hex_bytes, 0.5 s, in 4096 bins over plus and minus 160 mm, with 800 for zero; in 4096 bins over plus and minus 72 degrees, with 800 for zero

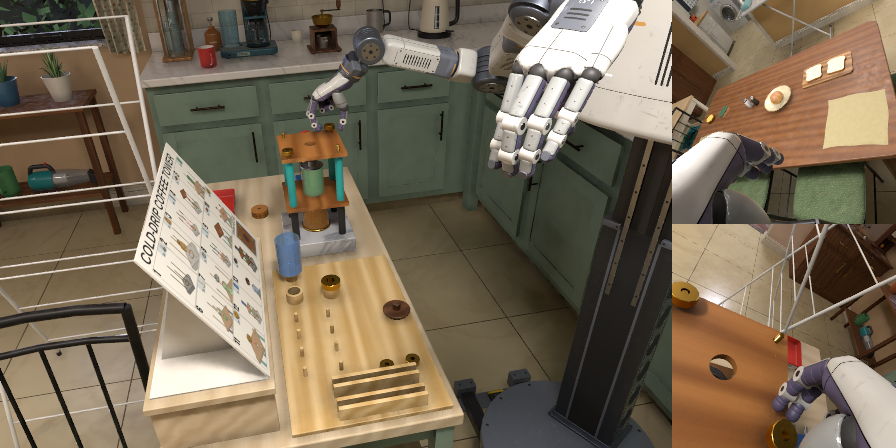R -41 476 1257, 1 100 0, -98 1 19, 41, tips 15 18 124, 24 75 125, 6 75 125, -10 42 59, -22 41 54. L 192 211 486, 0 100 0, 76 0 64, 96, tips 15 12 123, 21 -106 124, 4 -106 125, -13 -107 122, -28 -104 102. Base. Camera 773, -3 52 85, 100 5 0

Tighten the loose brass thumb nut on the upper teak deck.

8038017FC7FE8002019568008008007F47E980A8008008008027FB82C7FC80181C800800800800800800000800800800800800800800800800800800800800800800800800800
